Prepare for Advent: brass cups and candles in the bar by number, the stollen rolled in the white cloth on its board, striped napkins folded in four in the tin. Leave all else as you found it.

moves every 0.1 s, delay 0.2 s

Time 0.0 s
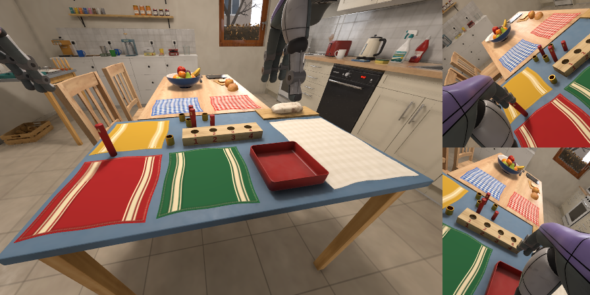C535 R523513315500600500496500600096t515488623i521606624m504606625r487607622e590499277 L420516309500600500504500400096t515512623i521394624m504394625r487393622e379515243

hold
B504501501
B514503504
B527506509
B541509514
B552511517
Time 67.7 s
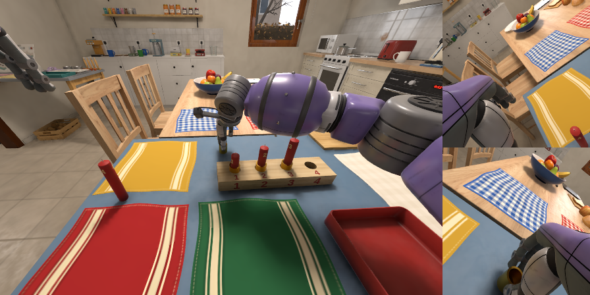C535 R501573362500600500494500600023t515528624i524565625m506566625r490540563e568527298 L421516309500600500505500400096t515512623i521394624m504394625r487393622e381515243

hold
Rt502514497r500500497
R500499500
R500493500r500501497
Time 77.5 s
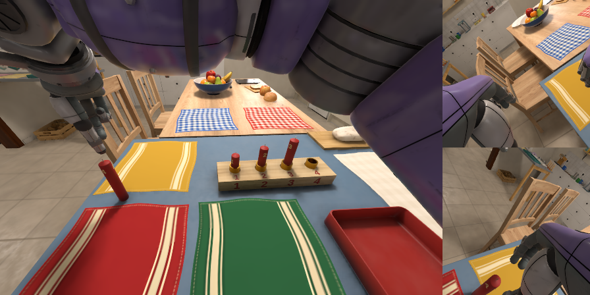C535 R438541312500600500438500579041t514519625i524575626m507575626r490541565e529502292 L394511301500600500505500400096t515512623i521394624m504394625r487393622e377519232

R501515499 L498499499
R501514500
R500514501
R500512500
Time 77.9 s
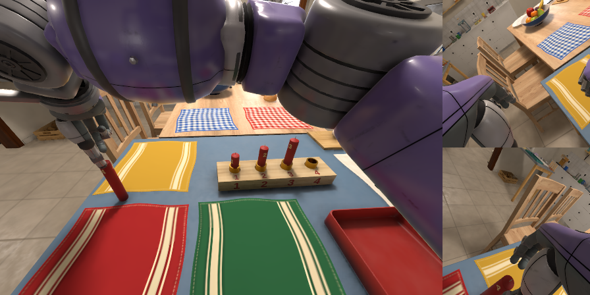C535 R438548312500600500438500579041t514519625i524575626m507575626r490541565e529505293 L393511301500600500505500400096t515512623i521394624m504394625r487393622e377519232

R500510500
R500506500
hold
R500500500
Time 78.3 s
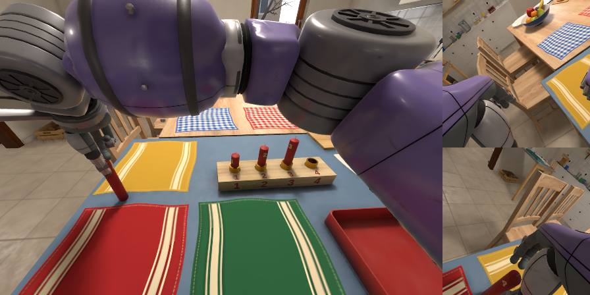C535 R438553312500600500438500579041t514519625i524575626m507575626r490541565e529507294 L393511301500600500505500400096t515512623i521394624m504394625r487393622e377519232

hold
Rt501504500i500497500m500496500
Rt501506500i500495500m500494500
Ri500494500m500494500
Rt500505500i500494500m500494500
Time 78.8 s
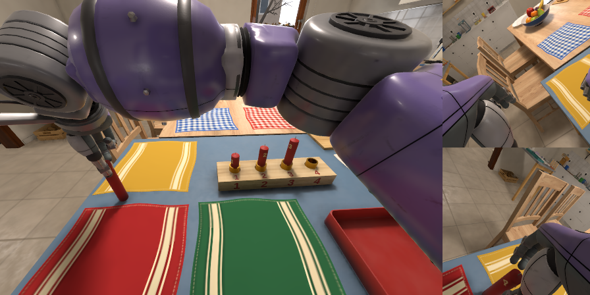C535 R438553312500600500438500579035t515522625i524572626m507571626r490541565e529507294 L393511301500600500505500400096t515512623i521394624m504394625r487393622e377519232

Rt500504500i500494500m500494500
Rt500504500i500494500m500494500
Rt500505500i500494500m500494500
Rt500505500i500494500m500494500
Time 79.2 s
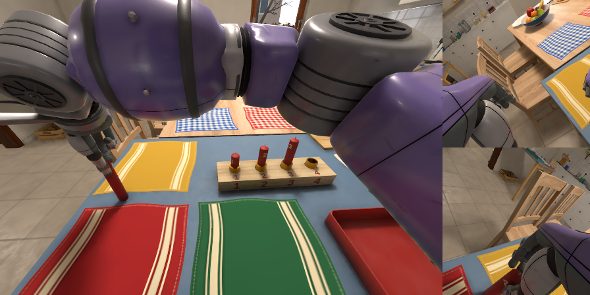C535 R438553312500600500438500579022t515527625i524565626m507564626r490541565e529507294 L393511301500600500505500400096t515512623i521394624m504394625r487393622e377519232

Rt500505500i500494500m500494500
Rt500502499i500498499m500498499
Rt500508498i499497499m499497498
Rt501514496i499496498m499495497r500500497
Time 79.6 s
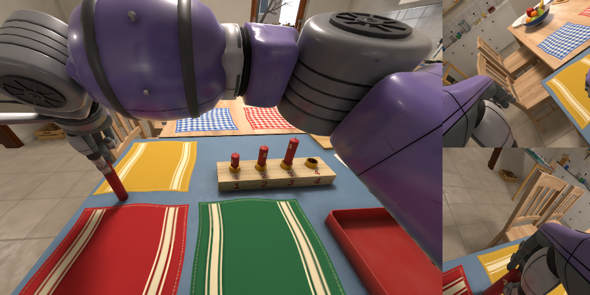C535 R438553312500600500438500579016t515528625i524560626m507560626r490541565e529507294 L393511301500600500505500400096t515512623i521394624m504394625r487393622e377519232

Rt501517495i499493498m499493497
Rt501515495r500500497
Rt501515496i499492498m500492497r500500497
Ri498492497
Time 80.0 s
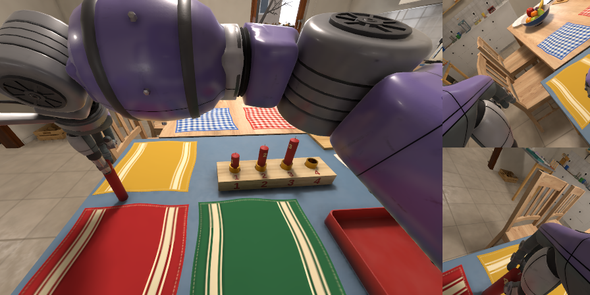C535 R438553312500600500438500579014t516531624i524560626m506560626r490541563e529507294 L393511301500600500505500400096t515512623i521394624m504394625r487393622e377519232

Rr500500497
R500499500
R500493500t500513496i499494498m500493497r500501497
R501485500t500511497i499495498m500494497
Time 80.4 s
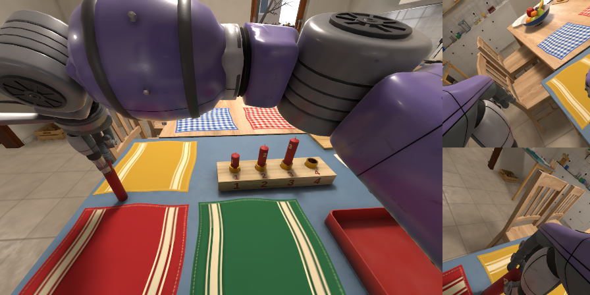C535 R438553312500600500438500579014t515530625i523560625m506560626r490541559e529507294 L393511301500600500505500400096t515512623i521394624m504394625r487393622e377519232

R503477500r500501498
R508472500r500501498
R517473500500503500500r500501499
R528478501500507500500
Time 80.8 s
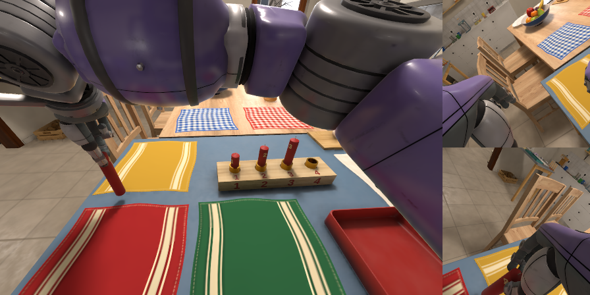C535 R439545312500600500438500579015t515530625i523560625m506560626r490542556e530504293 L393511301500600500505500400096t515512623i521394624m504394625r487393622e377519232

R538488501500509500500
R545494501500511500500
R549498501499512499500
R550498500499512499500t500513496i499494498m500493497
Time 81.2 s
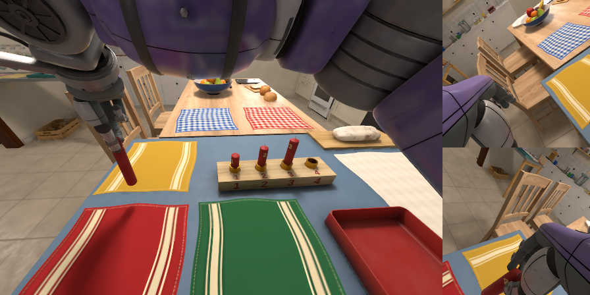C535 R453539313499600501448499585015t515530625i523560625m506560626r490543556e542499293 L393511301500600500505500400096t515512623i521394624m504394625r487393622e377519232

R549498500500511499500t500515496i499493498
R549498501500511500500t501515495m499492497e539508500
R549498501499511500500m499492497e537508498
R549499501499511500500
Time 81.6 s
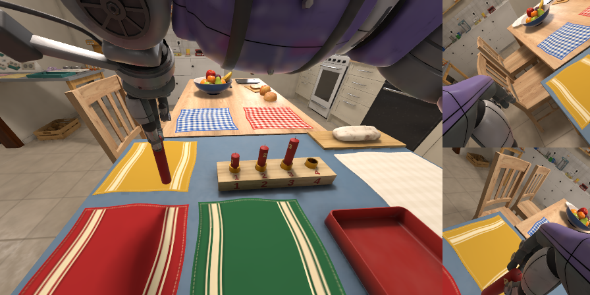C535 R474538313499600501463499593014t515531624i524560625m506560626r490543556e559499292 L393511301500600500505500400096t515512623i521394624m504394625r487393622e377519232

R548498501500511499500i499492498
R549498501500512499500
R550498501500512499500
R549498500499511500500
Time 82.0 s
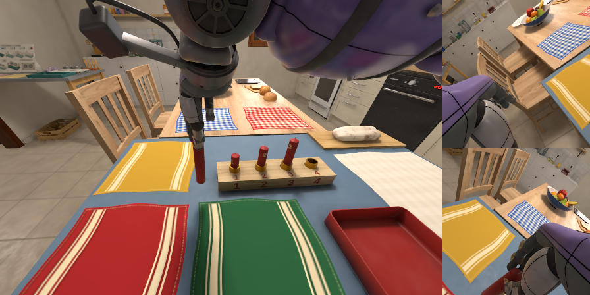C535 R494538313500600501478499598014t515531624i524560626m506560626r490543556e575501289 L393511301500600500505500400096t515512623i521394624m504394625r487393622e377519232

R550498500499511500500
R549498501500511499500
R549498501500511499500e533504478
R549498501500511499500e533505476
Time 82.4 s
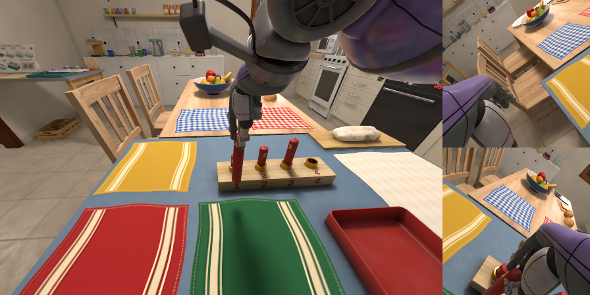C535 R514537314499600500494500600014t515531624i524560626m506560626r490543556e590504282 L393511301500600500505500400096t515512623i521394624m504394625r487393622e377519232

R549498501499511500500e532506474
R550498501500512500500e530509474
R550498501500512499500
R548498501500512499500
